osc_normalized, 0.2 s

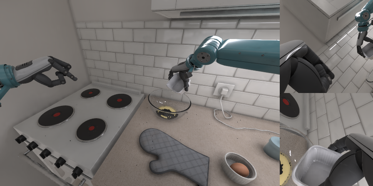R 654 -195 223, 22 -21 -95, 86 50 9, 89, tips 16 -6 124, 21 100 125, 4 96 125. L 517 240 311, 51 -58 -63, -33 54 -77, 0, tips 21 -44 80, 17 -48 124, 6 -43 75. Base. Head 0 31. Camera 162 0 467, 85 0 -52, 0 -100 0

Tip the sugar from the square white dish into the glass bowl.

[-0.166, 0.050, 0.034, 0.262, 0.123, -0.118, -0.54, 0.000, 0.000, 0.000, 0.000, 0.000, 0.000, 0.000, 0.000, 0.000, 0.000, 0.000, 0.000, 0.000, 0.000, 0.000, 1.00, 0.000, 0.000, 0.000, 0.000, 0.000, 0.000, 0.000, 0.000, 0.000, 0.000, 0.000, 0.000, 0.000, 0.000]
